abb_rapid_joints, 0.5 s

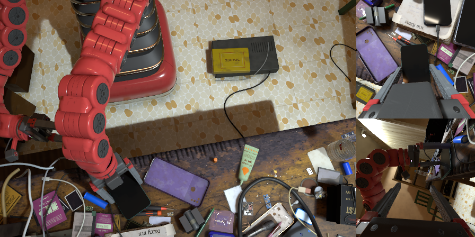R joints 48 8 -9 12 80 -36 159, 582 -103 86, 33 93 18, 22 11 -97, 80. L joints -8 20 -11 12 -28 -30 47, 735 -12 27, 37 14 -92, 42 -91 3, 76. Torso joints 612. Camera 782 123 888, -24 4 -97, 18 98 0
T_ROB_R: MoveAbsJ [48.3,8.3,-8.9,12.4,79.6,-36.2,159.0], vmax, fine, tool0;
T_ROB_R: g_MoveTo 80.0;
T_ROB_L: MoveAbsJ [-8.5,20.0,-11.4,11.7,-28.0,-30.5,46.9], vmax, fine, tool0;
T_ROB_L: g_MoveTo 76.1;
Set_torso [612.3];

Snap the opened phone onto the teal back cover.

T_ROB_R: MoveAbsJ [48.4,8.2,-8.9,12.6,79.6,-36.3,159.4], vmax, fine, tool0;
T_ROB_L: MoveAbsJ [-8.8,19.9,-11.6,12.3,-28.6,-31.1,46.3], vmax, fine, tool0;
T_ROB_L: g_MoveTo 66.1;
